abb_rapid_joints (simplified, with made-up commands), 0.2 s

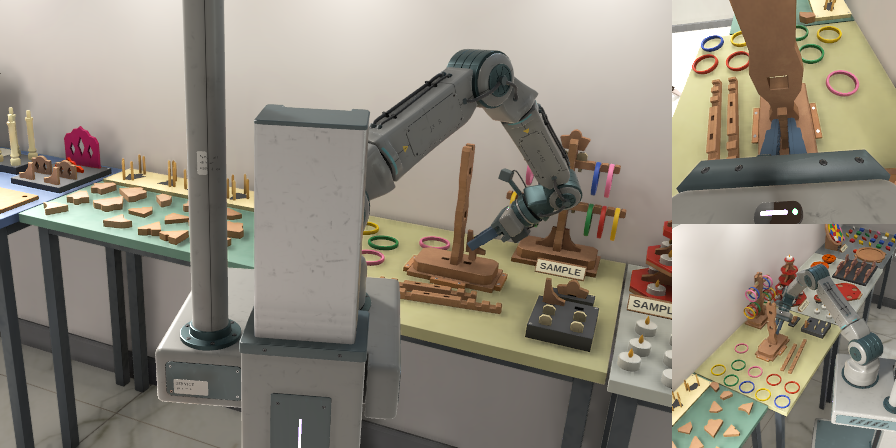R joints 45 57 -7 82 46 76 33, 500 -300 86, 24 69 -68, 94 -33 0, 10. Torso joints 512. Base. Camera -1018 -86 692, 93 6 -36, 8 -100 4
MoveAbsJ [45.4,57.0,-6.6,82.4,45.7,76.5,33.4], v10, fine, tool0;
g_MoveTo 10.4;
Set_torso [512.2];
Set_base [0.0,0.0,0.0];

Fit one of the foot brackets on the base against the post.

MoveAbsJ [45.2,57.1,-6.2,83.2,46.1,75.5,32.9], v20, fine, tool0;
g_MoveTo 0.2;
